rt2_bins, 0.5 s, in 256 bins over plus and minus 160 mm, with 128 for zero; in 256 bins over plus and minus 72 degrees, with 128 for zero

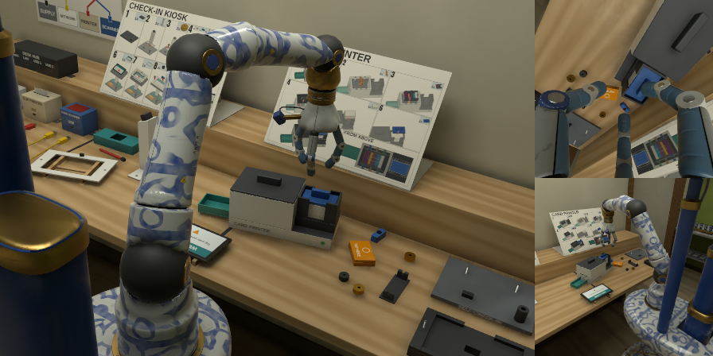R 541 -56 226, -1 -3 -100, 98 22 -1, 49, tips 0 -33 147, 28 17 146, -28 17 146. Base. Camera -497 -477 817, 77 40 -50, 49 -87 7

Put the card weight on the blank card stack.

0 124 128 131 128 128 128 166 128 128 128 128 128 128 128 128 128 128 128 128
